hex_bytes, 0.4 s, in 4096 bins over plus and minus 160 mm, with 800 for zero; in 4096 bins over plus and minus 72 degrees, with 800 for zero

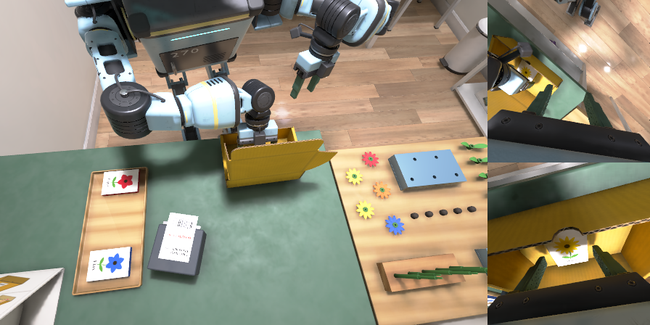R 66 670 317, 6 89 -45, 99 1 14, 88. L 195 536 479, -12 98 -14, 82 18 55, 60. Base. Camera 707, 3 91 41, 100 -4 0

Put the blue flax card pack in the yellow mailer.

7F55B64687FC7FE800345800800800800800800746800800800
